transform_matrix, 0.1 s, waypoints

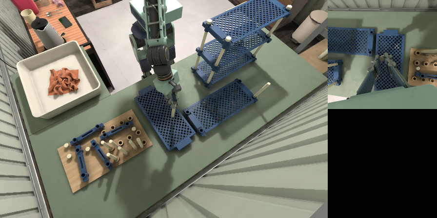R 618 -246 1024, 32 11 -94, 32 -95 0, 15. Base. Camera 885 -485 1738, -34 23 -91, 53 85 1
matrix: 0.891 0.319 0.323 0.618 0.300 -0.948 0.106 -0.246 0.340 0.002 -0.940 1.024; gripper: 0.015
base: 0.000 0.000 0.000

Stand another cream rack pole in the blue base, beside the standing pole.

matrix: 0.860 0.408 0.307 0.622 0.383 -0.913 0.143 -0.218 0.338 -0.005 -0.941 1.025; gripper: 0.000
